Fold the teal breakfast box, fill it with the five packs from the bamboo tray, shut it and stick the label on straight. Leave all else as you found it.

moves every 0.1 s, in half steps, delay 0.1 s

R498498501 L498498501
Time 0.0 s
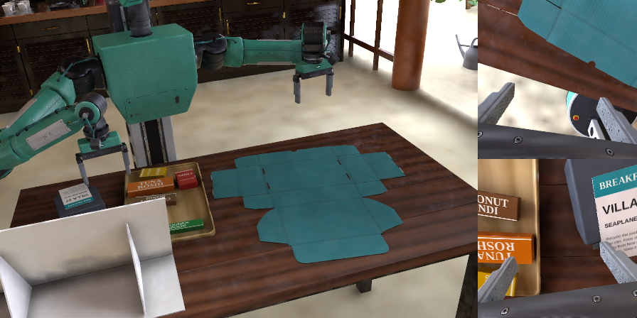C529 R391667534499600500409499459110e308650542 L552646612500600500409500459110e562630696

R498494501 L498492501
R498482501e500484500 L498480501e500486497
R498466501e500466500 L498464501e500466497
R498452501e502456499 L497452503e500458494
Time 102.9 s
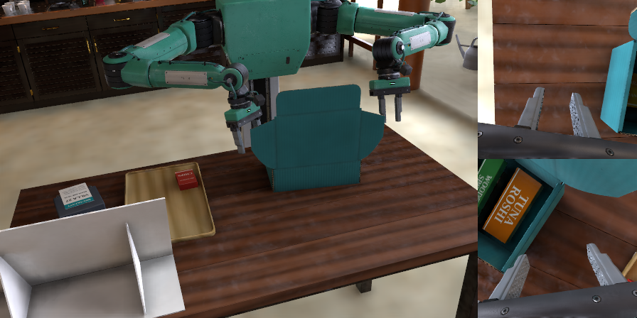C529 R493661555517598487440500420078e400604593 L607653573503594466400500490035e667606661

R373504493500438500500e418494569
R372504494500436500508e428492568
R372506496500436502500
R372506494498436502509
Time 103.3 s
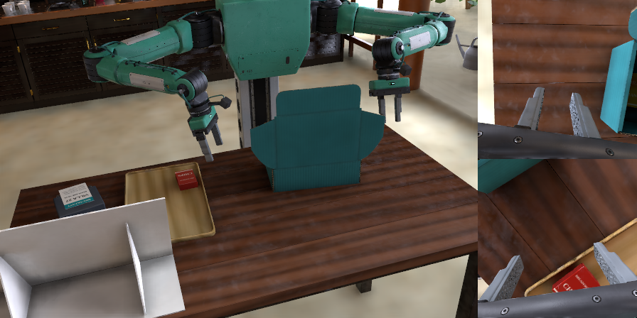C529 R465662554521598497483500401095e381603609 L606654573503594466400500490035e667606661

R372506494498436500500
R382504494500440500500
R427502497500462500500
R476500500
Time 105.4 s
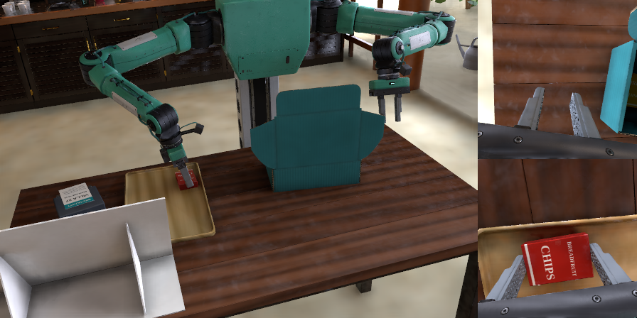C529 R445685556520598506529500404083e373608619 L606653573503594466400500490035e667606661

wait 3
R503498504
hold
R502498502
hold
hold
R510450502
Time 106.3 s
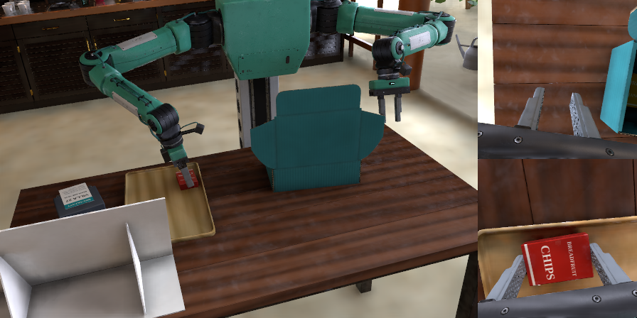C529 R445685556520598506529500404083e373608619 L606653573503594466400500490035e667606661

R525402504500502500500e504470489
R554394506500506500500
R582418509500508500500
R603444510500508500500
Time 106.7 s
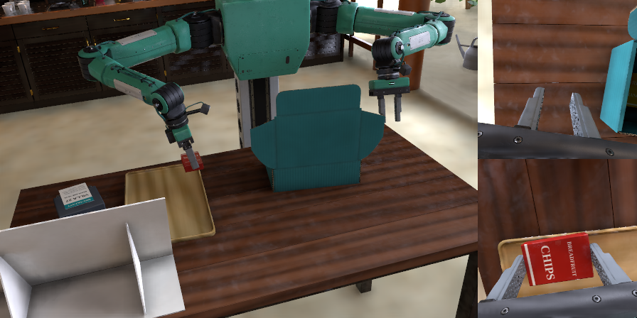C529 R453667557520598505526499404083e374604617 L606653573503594466400500490035e667606661

R613464509500510500500
R619476510500510500500e566494431
R619482512500510500500
R619484512500510500500
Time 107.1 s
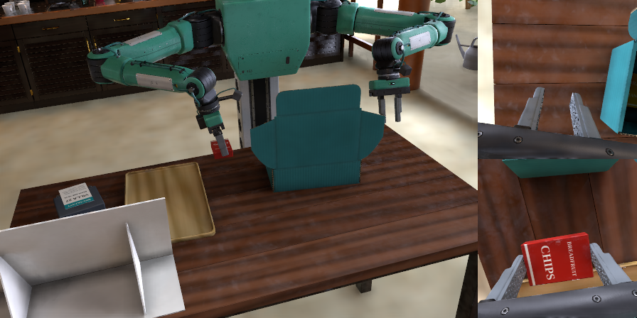C529 R478660558520598504519500402083e385603605 L606654573503594466400500490035e667606661

R621488510500510500500
R620492506500510498500
R620494504500508498500e601502444
R618502504500506498500e603498449
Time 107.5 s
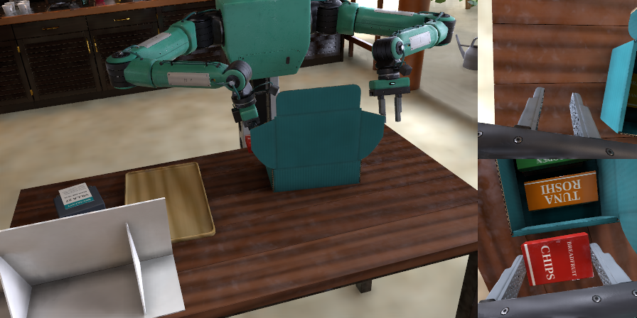C529 R504658559520598503512500401083e403603591 L607653573503594466400500490035e667606661

R614516503
R581554502500502500500
R545586501
R514590502
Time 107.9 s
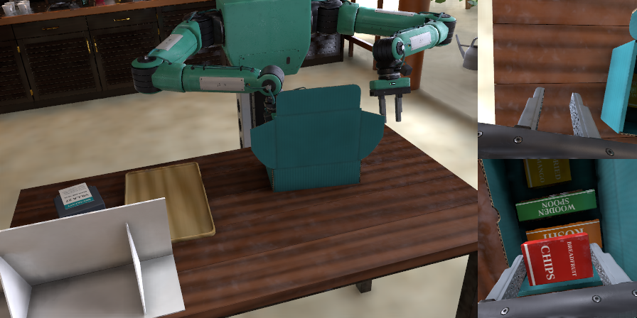C529 R525666560520598503509501400083e424605582 L607654573503594466400500490035e667606661

R500574500498500498514
R496542501498500498510e499520504
Re502500500
hold
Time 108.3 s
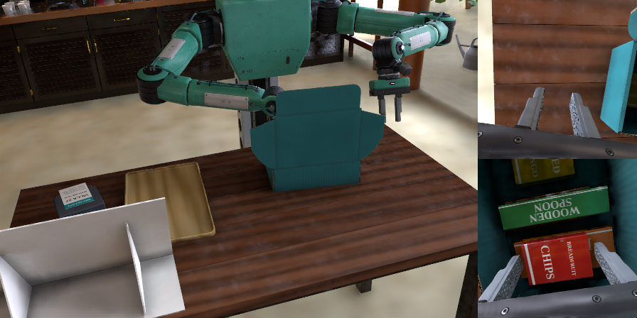C529 R527679559521598502509500400093e426614583 L607653573503594466400500490035e667606661

hold
hold
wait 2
R496498503
R494498501
